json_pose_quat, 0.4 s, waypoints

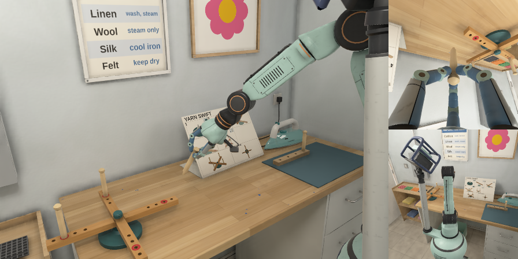R 489 283 235, 55 35 -76, -13 93 33, 12, tips 0 -13 146, 12 7 146, -13 8 146. Base. Camera -289 755 618, 81 -49 -31, -53 -85 -4
{"arm": {"position": [0.489, 0.283, 0.235], "rotation": [0.296, -0.014, 0.938, 0.182], "gripper": 0.012, "thumb": [0.000, -0.013, 0.146], "index": [0.012, 0.007, 0.146], "middle": [-0.013, 0.008, 0.146]}, "base": [0.000, 0.000, 0.000]}

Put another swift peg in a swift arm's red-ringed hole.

{"arm": {"position": [0.440, 0.429, 0.230], "rotation": [0.192, -0.135, 0.958, 0.163], "gripper": 0.000, "thumb": [0.000, 0.002, 0.137], "index": [-0.007, -0.004, 0.134], "middle": [0.005, -0.003, 0.134]}}
